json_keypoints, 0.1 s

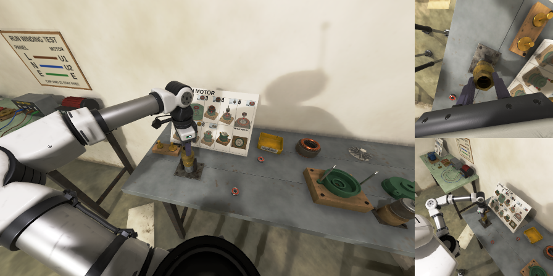R 639 76 139, 0 0 -100, 91 40 0, 38. Base. Camera 254 -1 531, 75 -1 -66, -1 -100 0
{"arm": {"points": [639.0, 75.3, 258.7, 612.7, 64.0, 138.6, 665.5, 87.4, 138.7]}, "base": [0.0, 0.0, 0.000]}

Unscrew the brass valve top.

{"arm": {"points": [638.0, 73.7, 258.7, 606.6, 58.8, 138.5, 669.9, 90.6, 138.9]}, "base": [0.1, -0.1, 0.000]}
